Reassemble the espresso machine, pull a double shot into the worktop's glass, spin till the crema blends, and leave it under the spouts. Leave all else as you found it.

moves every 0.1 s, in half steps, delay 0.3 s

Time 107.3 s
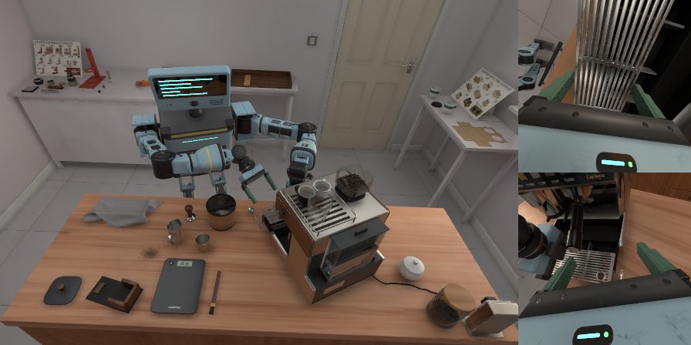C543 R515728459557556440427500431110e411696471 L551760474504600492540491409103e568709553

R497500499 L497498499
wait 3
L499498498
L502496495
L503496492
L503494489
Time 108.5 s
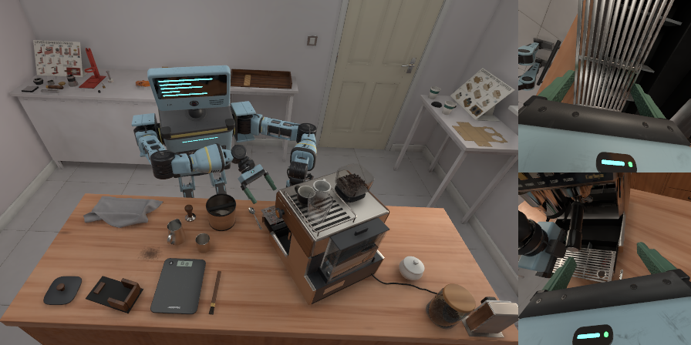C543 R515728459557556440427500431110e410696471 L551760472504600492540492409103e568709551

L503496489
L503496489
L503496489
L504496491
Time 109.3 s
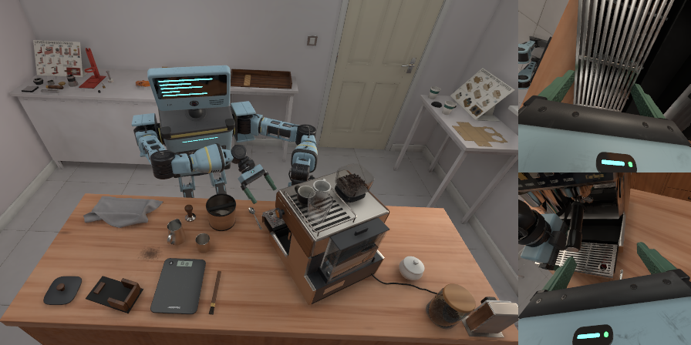C543 R515728459557556440427500431110e410696471 L552759467504600491541490409103e567709548

L504496491
L504498491
L506498490
L504498491
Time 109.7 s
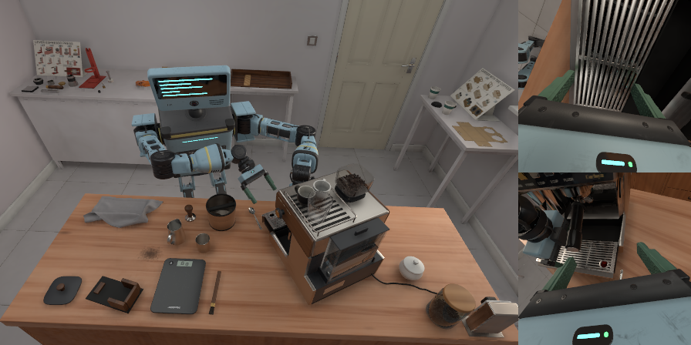C543 R515728459557556440427500431110e410696471 L553758465504600491541490409103e566708546

L503502492
L502506495
L502510495
L502508495
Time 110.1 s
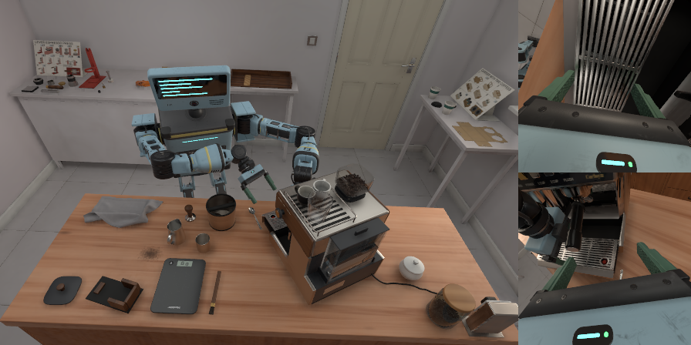C543 R515728459557556440427500431110e410696471 L554758463504600491541490409103e565708544

L500498500
L500498500
hold
hold
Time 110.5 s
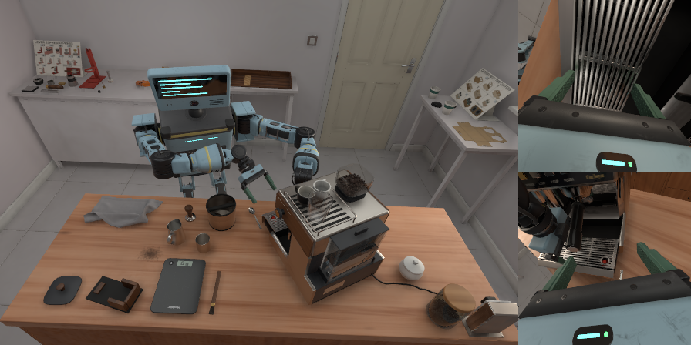C543 R515728459557556440427500431110e410696471 L555759462504600492541491409103e565709543

hold
hold
L499500498500500500510
hold
hold
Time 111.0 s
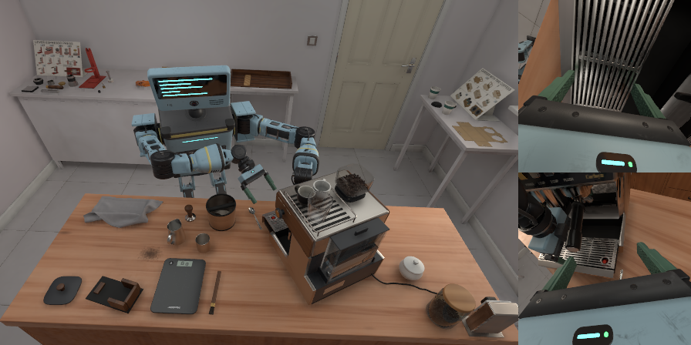C543 R515728459557556440427500431110e410696471 L555759462504600491541491409103e565709543

R494494501500504500500 L498494505
R483488502500508500500 L495486512
R466474504500516500500 L488480529
R453462504500522500500 L479478547
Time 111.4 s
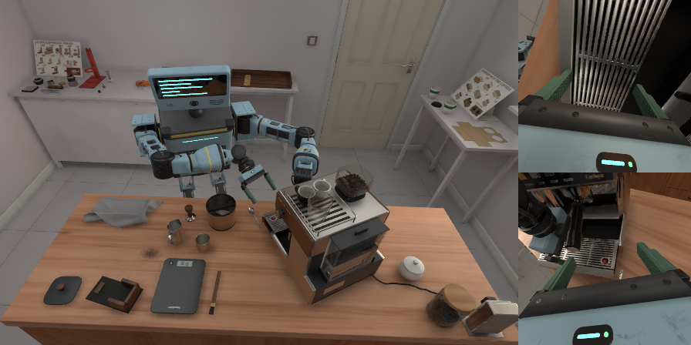C543 R515728459557556440427500432110e410696471 L554759462504600491541491409110e565709543

R446456505501526502500 L474472563499504498500
R447460507501526502500 L473464570500510496500
R460468505500520500500 L483446563504520491500
R474482502500512500500 L495432547507528487500
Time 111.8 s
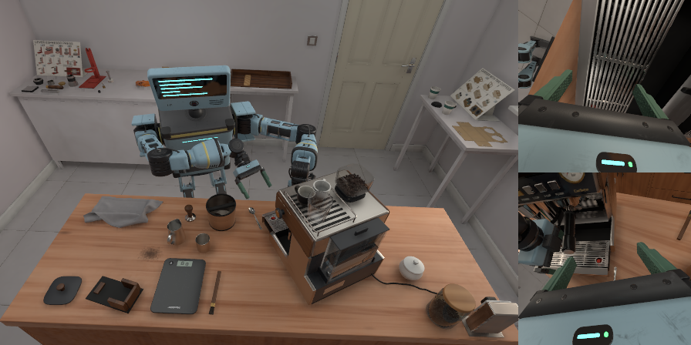C543 R506722460549556433419500442110e409692470 L551755469504600491540490409110e567708548

R487492500501506502500 L500432531507530487500
R496498500 L503442523505526488500
L504458516504518491500
L503474510504510494500
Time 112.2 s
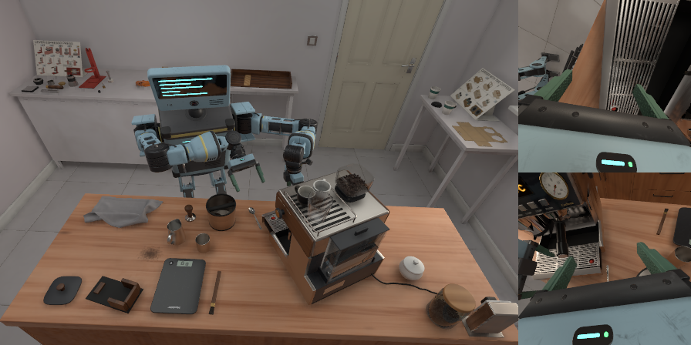C543 R499716461540556427412500452110e407687471 L548742482511599492524490404110e569705557

L500488504
hold
hold
hold
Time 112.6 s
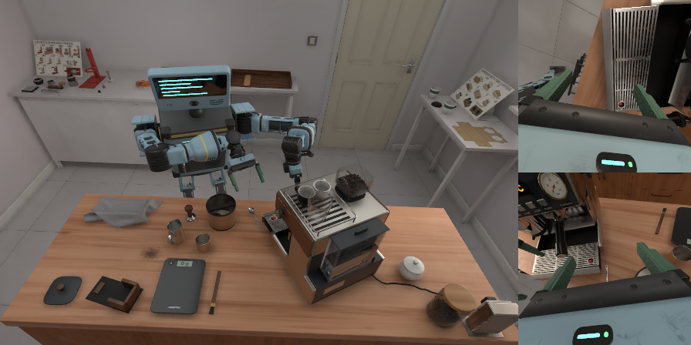C543 R499716461539557428412500453110e407687471 L549734485516599493512491401110e569701558

hold
hold
R502500499 L503502501
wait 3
B500501501
B500505503
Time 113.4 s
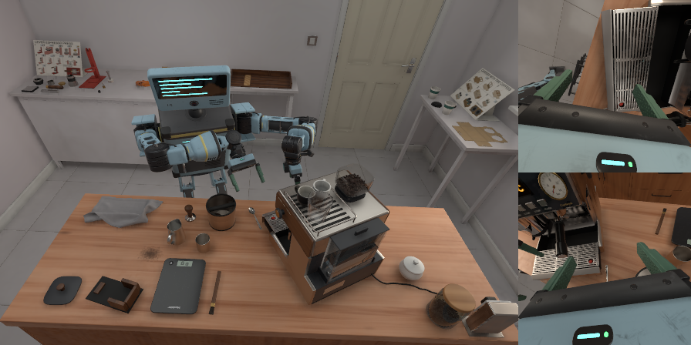C543 R499716461539557428412500452110e407687471 L549734485516599493512491401110e569701558

L502500499 B501511507
B502517511
B502523514
B502528516
B502531519
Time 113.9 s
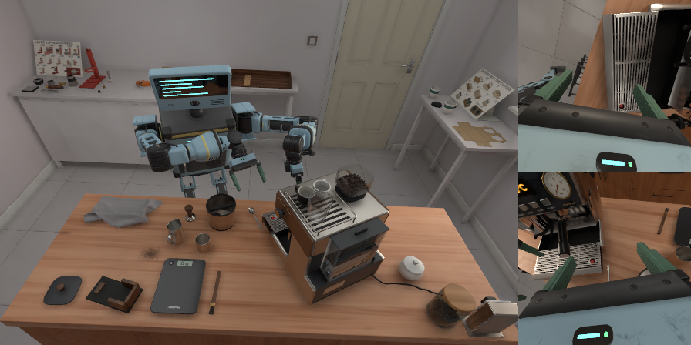C543 R501716462540557428412500452110e410687471 L552734486516599493513491401110e572701560

B503533521
B503534522
B503535522
B502534521
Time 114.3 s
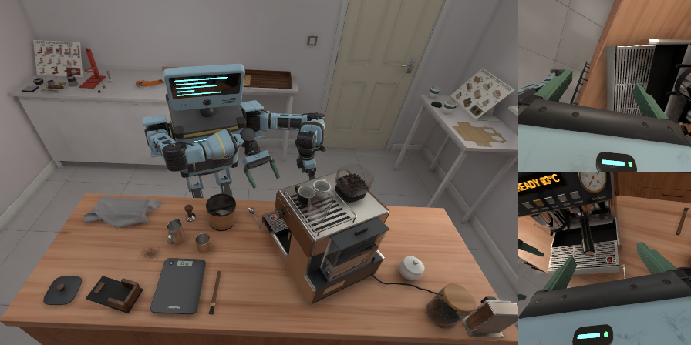C543 R519716469543557430415500447110e427687474 L568734495516599494518491402110e583701569

B502533520
B502529518
B502525516
B502520513
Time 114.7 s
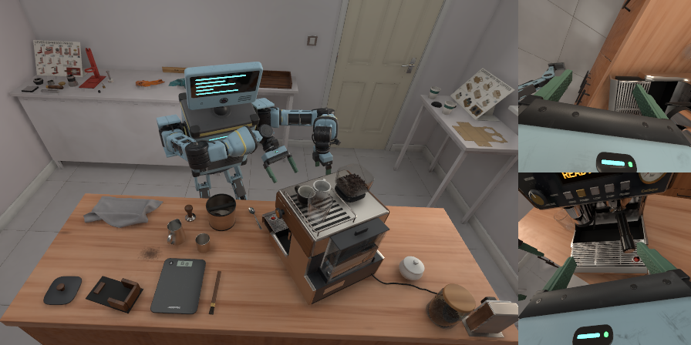C543 R540716479548557433419500442110e448687477 L587734508516599495525491403110e598701583

B502515510
B501510506
hold
hold
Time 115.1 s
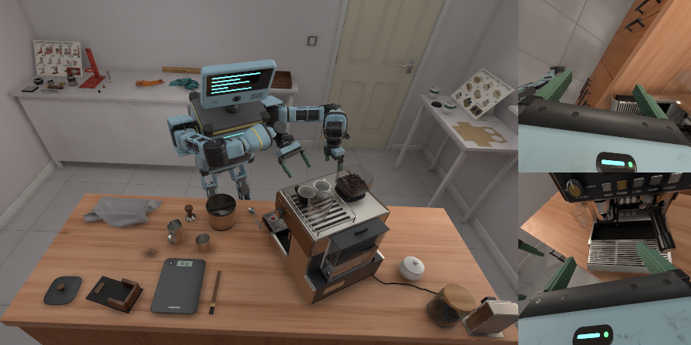C543 R556716487551557435422500438110e464687481 L602735519516599496529491405110e608701595

hold
hold
hold
R501502502
